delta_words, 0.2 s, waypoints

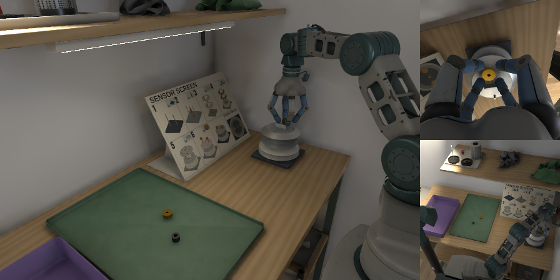R 271 393 949, 0 100 0, -8 0 -100, 37, tips 0 -28 157, 28 0 157, 0 28 158, -28 0 157. Base. Camera 532, -1 45 89, 100 3 0

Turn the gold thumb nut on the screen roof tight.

R down 3 ccw 12 close 1t500501500i500500500m500499499r501500500 B500500500
